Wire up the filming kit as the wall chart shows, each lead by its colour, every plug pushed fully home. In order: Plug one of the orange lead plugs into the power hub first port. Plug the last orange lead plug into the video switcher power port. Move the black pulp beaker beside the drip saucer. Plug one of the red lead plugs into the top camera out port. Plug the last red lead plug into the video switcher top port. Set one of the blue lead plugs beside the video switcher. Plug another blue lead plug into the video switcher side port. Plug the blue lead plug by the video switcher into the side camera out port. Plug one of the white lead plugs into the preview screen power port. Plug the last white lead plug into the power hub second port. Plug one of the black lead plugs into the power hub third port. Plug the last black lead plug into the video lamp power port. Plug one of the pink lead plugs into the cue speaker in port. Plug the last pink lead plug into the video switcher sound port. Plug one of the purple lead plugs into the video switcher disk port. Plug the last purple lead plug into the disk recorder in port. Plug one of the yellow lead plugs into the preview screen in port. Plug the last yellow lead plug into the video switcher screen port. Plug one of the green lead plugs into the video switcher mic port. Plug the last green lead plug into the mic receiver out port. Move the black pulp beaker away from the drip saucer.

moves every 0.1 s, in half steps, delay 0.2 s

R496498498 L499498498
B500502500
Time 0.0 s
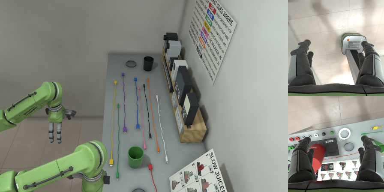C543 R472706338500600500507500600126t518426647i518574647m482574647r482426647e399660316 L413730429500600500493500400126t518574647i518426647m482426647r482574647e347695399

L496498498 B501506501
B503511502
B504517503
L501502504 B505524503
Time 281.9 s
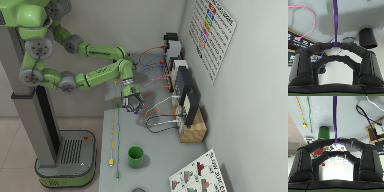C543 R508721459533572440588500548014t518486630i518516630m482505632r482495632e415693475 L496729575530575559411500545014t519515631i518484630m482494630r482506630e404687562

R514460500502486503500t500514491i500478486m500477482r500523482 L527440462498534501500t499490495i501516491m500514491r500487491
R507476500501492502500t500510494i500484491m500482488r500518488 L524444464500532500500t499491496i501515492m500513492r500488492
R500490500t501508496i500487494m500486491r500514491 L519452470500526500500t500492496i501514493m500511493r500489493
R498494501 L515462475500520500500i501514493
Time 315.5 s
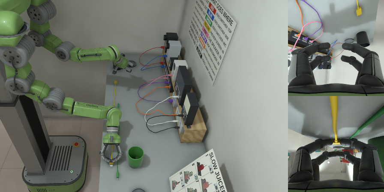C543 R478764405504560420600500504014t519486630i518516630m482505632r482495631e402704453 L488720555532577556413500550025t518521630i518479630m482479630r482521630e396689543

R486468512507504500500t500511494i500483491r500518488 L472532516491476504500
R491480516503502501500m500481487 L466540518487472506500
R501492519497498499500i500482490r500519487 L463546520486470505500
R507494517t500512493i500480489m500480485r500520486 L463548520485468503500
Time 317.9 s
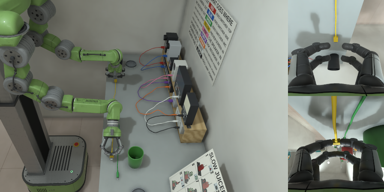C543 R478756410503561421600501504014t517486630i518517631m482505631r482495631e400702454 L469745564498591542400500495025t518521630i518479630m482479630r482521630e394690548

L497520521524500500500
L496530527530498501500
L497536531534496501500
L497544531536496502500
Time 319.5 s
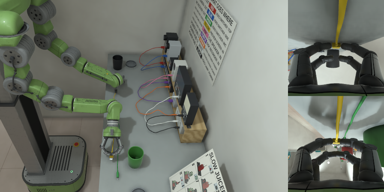C543 R478756410503561421600501504014t520486630i518517631m482505631r482495631e400702454 L469764577493560580400500491020t518518630i518482630m482488630r482514630e403698543

Ri499474482 Lm500505500r500496500
Ri499474482 Lm500504500r500496500
Ri499474482 Lr500496500
Ri499474482 Lt500498500i500501500
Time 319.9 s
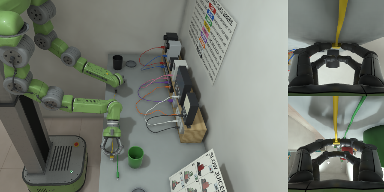C543 R478756410503561421600501504014t518487630i518517631m482505631r482495631e400702454 L469764577493560579400500491020t518518630i518482630m482493630r482509630e403698543

Ri499474482 Lt500491497i500511495m500511493r500490494
Ri499474482 Lt500484492i500520489m500520485r500481486
Ri499474482 L498498501t500483490i500524485m500524481r500477482
Ri499474482 L498498501t500486491i500521487m500521483r500480484
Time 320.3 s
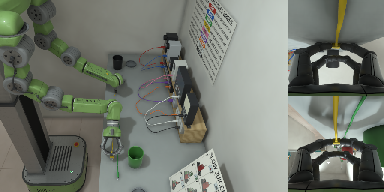C543 R478756410503561421600501504014t518487630i518517631m482505631r482495631e400702454 L469764577493560579400500491015t518516630i518484629m482495630r482507630e403698543

Ri499474482 Lt500489494i500517491m500516489r500484490
Ri499474482 Lt500492497i500512495m500512493r500489494
Ri499474482
R499490503502498499500i498474482 L497490499i500513494
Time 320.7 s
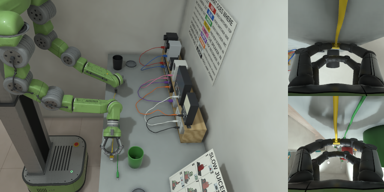C543 R478756410503561421600501504014t518487630i518517631m482505631r482495631e400702454 L469764577493560579400500491014t518515630i518484630m482496630r482506629e403698543

R500478507502496499500i498474482 L498480497
R501458516500494500500i498474482 L504458492499506498500
R505434525500492500500i498474482 L509436489497512499500
R507416532502490499500i498474482 L515418487497518499500t501492495r500488493
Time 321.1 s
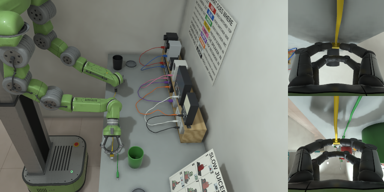C543 R478754411505562422600500506014t518487630i518517631m482505631r482495631e399702454 L469762576493561579400500492014t518514631i518484630m482496630r482507630e402698543

R508406536502488499500i498474482 L521408485497522499500t501490494i500516491m500515490r500486491
R509402538503488501500i498474482 L526404485497526499500t500488493i500518490m500517488r500483489
R510402536501488502500i498474482 L528406484498528501500t500487491i500521487m500520485r500481486
R512404535501488502500i498474482 L530406484500530500500t500485490i500523485m500522483r500479484
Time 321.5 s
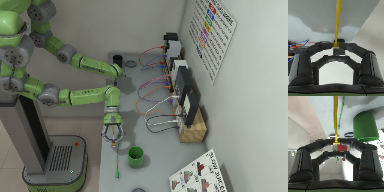C543 R480736418512563423599499515014t518487630i518517631m482505631r482495631e397699455 L473744573506563578400501507014t519514630i518484630m482496630r482506630e396695544

R512406535502488499500i498474482 L532406483500532500500t500487492i500520488m500519486r500481487
R509418530502490499500i498474482 L530408484500532500500t500491495i500515492m500514491r500487492
R505432525501492502500i498474482 L529412485500530500500t500493496i500513493m500512492r500489493
R502450518501494502500i498474482 L525424488500528500500
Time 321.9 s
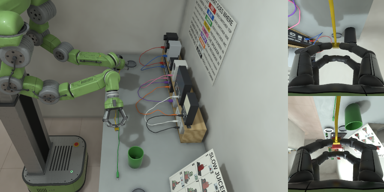C543 R483716426519564425597499524014t518487630i518517631m482505631r482495631e398694456 L481724569523564574404501529014t519514630i518484630m482496630r482507630e393692544

R501468512500496500500i498474482 L522438490500524500500
R501484504i498474482 L514456493500516500500
Ri498474482 L508472494500510500500
Ri498474482 L503484498
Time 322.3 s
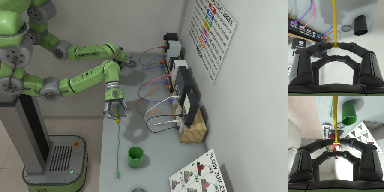C543 R484707429522564426596500528014t518487630i518517631m482505631r482495631e400691458 L486709567536564568412500547014t519514630i518484630m482496630r482507630e392689545

Ri498474482
Ri498474482 L497498499
Ri498474482
Ri498474482
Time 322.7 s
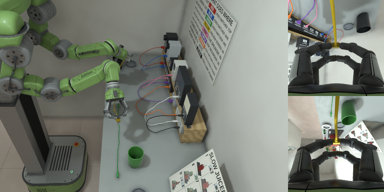C543 R484707429521564426596500528014t518487630i518517631m482505631r482495631e400691458 L488707566538564567413500550014t519514630i518484630m482496630r482507630e392688545

Ri498474482 B501500500
Ri498474482 B508498500
Ri498474482 B520494501
Ri498474482 B532491502
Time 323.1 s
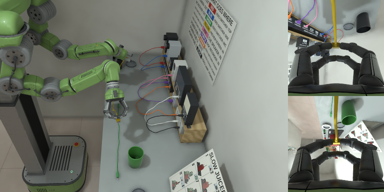C543 R484707429521564426596500528014t518487630i518517631m482505631r482495631e400691458 L488706566538564567413500550014t519514630i518484630m482496630r482507630e392688545

Ri498474482 B541489502
Ri498474482 B546487501
Ri498474482 B546487501
Ri498474482 B540489502
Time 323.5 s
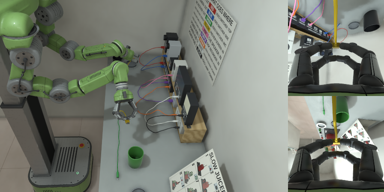C543 R499706427522564426596499528014t518487630i518517631m482505631r482495631e412691456 L501706564538564567413501549014t519514630i518484630m482496630r482507630e404688542

Ri498474482 B531492502
Ri498474482 B517495501
Ri498474482
Ri498474482
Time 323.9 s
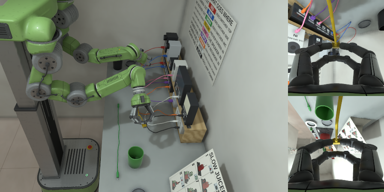C543 R517707424522564427596500528014t518487630i518517631m482505631r482495631e430691452 L519707561537564567413500549014t519514630i518484630m482496630r482507630e421688539

Ri498474482
R501500502i498474482
Ri498474482
Ri498474482
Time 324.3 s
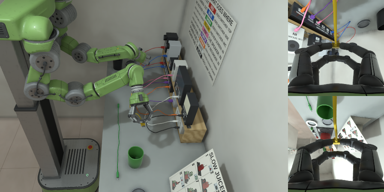C543 R514706424522564427596499528014t518487630i518517631m482505631r482495631e431691452 L516706561538564567413501549014t519514630i518484630m482496630r482507630e422688539

Ri498474482
Ri498474482 Li501513493r500488493
Ri498474482 Li501513493
Ri498474482 Li501513493
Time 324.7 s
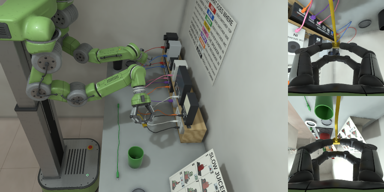C543 R517707424522564427596500528014t518487630i518517631m482505631r482495631e431691452 L519707561537564567413500549014t519514630i518484630m482496630r482507630e423688539

Ri498474482 Li501513493
Ri498474482 Li502513493
Ri498474482 Li502513493
Ri498474482 Li502513493
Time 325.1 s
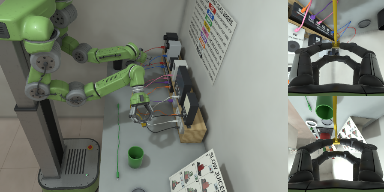C543 R516706424522564427596500528014t518487630i518517631m482505631r482495631e431691452 L518706561538564567413500549014t519514630i518484630m482496630r482507630e423688539

Ri498474482 Li502513493
Ri498474482 Li502513493
Ri498474482 Li502513493
Ri498474482 Li502513493
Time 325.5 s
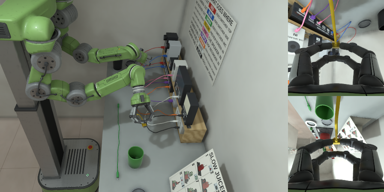C543 R516707424522564427596500528014t518487630i518517631m482505631r482495631e431691452 L518707561538564567413500549014t519514630i518484630m482496630r482507630e423688539

Ri498474482 Li502513493
Ri498474482 Li502513493
Ri498474482 Li502513493
Ri498474482 Li502513493
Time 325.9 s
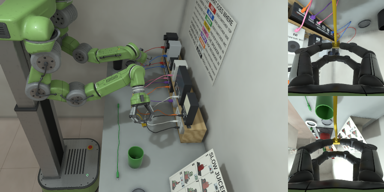C543 R516707424522564427596500528014t518487630i518517631m482505631r482495631e431691452 L518707561538564567413500549014t519514630i518484630m482496630r482507630e423688539

R497500502i497474482 L498498501i502513493
R498504511500496500500i497474482 L506504505500504500500i502513493
R497510524503492501500i497474482 L518514512500510500500i502513493
R497520548503484501500i497474482 L539528525502518499500i502513493
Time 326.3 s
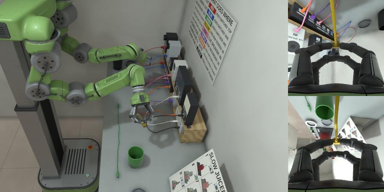C543 R516707425523564427596500529014t518487630i518517631m482505631r482495631e431691452 L519707561538564567413500550014t519514630i518484630m482496630r482507630e423688539

R494528569504478502500i497474482 L554540536502526496500t499492495i502514492m500513491r500487492
R493536585505472504500i497474482 L561550543502534496500t499490494i502517490m500515489r500485490
R493540592507470503500i497474482 L560556546502538496500t500488493i502519488m500518487r500482488
R494542594507470503500i497474482 L554558548502540496500t500487492i502521487m500520485r500480486
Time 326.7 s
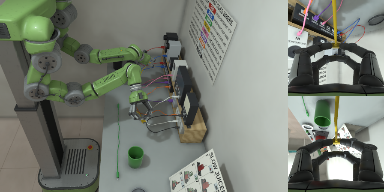C543 R516712436531566432591500541014t518487630i518517631m482505631r482495631e428692453 L528714567547563561421500561014t518514630i518484630m482496630r482507630e424690540

R495542595508470504500i497474482 L547558548502540496500t500485491i502524485m500522483r500478484
R494540594508470504500i497474482 L536558546502540496500t500484490i502526483m500524481r500476482
R494540594506468505500i497474482 L528560544502540496500i502526483
R494542594506468505500i497474482 L519560545501540494500i502525483
